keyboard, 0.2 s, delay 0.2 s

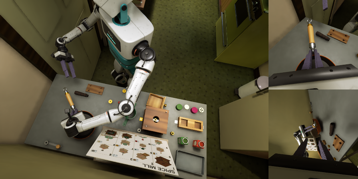R -399 881 447, 36 22 -91, 38 86 35, 50. L -363 963 216, -30 78 55, 87 -1 48, 11. Base. Camera 1866, 5 93 37, 100 -5 0

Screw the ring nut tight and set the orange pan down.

L> a13 f9 w16 k3 q3 l2 x11
